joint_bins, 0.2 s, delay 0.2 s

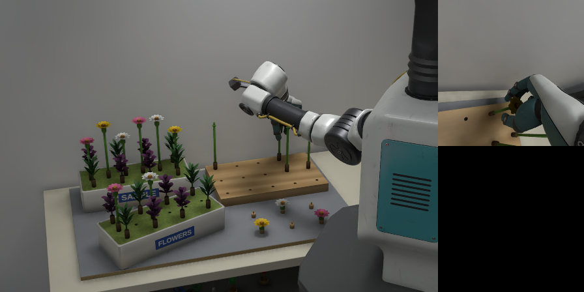R joints 38 34 52 -9 -82 67, 474 -644 120, -6 -2 -100, 5 -100 1, 23, tips 15 28 125, 24 66 126, 7 66 125, -10 40 66, -21 39 60. Torso joints 376. Base. Camera -162 1010 989, 40 -80 -46, -90 -43 -2

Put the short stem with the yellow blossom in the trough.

128 128 128 128 128 128 56 128 130 128 128 125 128 128 126 128 128 128 128 128 128 128 128 128 128 128
